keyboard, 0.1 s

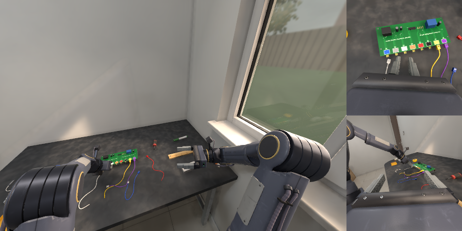R 31 443 414, -100 7 3, 3 12 99, 110. L -396 598 480, -2 81 59, 100 0 4, 21. Camera 649, 0 46 89, 100 0 0

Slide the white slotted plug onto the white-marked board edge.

L> a12 f1 s5 e2
